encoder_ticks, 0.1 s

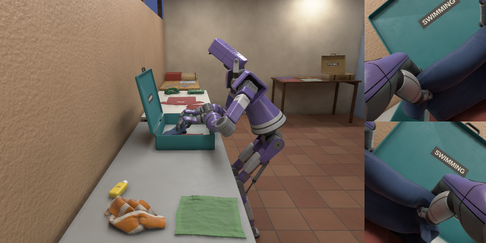R joints 32 29 -36 130 -24 -57 49, 497 -90 120, 60 7 -80, 79 9 61, 1, tips 24 46 121, 16 65 126, 4 59 125, -13 55 122. L joints 70 46 -81 129 -26 -77 86, 499 87 120, 60 -5 -80, -80 6 -60, 5, tips 15 -37 125, 22 -57 126, 3 -56 125, -13 -51 122. Torso joints 404. Base. Camera 423 1832 683, 4 -96 -28, -100 -3 -2
2406,2382,1639,3528,1772,1404,2610,1,24,46,121,16,65,126,4,59,125,-13,55,122,2842,2571,1129,3521,1753,1173,3030,5,15,-37,125,22,-57,126,3,-56,125,-13,-51,122,404,0,0,2048

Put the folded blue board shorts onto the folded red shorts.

2385,2387,1635,3537,1778,1390,2606,0,19,67,109,20,39,116,5,51,121,-13,56,122,2822,2575,1122,3530,1756,1164,3027,0,19,-73,106,19,-34,115,5,-46,120,-12,-45,119,405,0,0,2048
